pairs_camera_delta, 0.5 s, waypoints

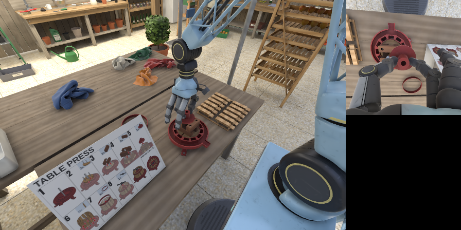R 63 -12 732, 5 80 59, -69 46 -56, 25, tips 0 -25 176, 30 94 176, 0 22 177, -30 95 176. Camera 744, 2 -72 -70

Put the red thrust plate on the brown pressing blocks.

position x=+24 y=-35 z=+38 rotation rx=+0.3 ry=+0.2 rz=-0.3 grip=-14 thumb thumb_x=+0 thumb_y=+10 thumb_z=-3 index index_x=+0 index_y=+0 index_z=+0 middle middle_x=+0 middle_y=-15 middle_z=-6 ring ring_x=+0 ring_y=+0 ring_z=+0
